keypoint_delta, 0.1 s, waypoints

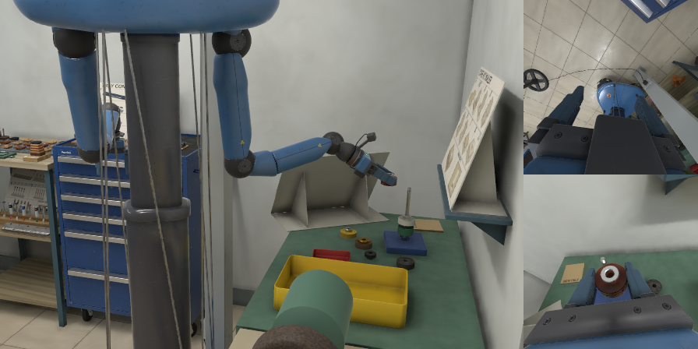R 429 502 1720, 86 50 -8, -9 0 -100, 51. L -555 569 1999, 0 100 0, 99 0 13, 94. Base. Camera 1568, 0 28 96, 100 -2 0

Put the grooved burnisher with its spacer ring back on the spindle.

R502500501500500490500500506 L500501500 B500500500
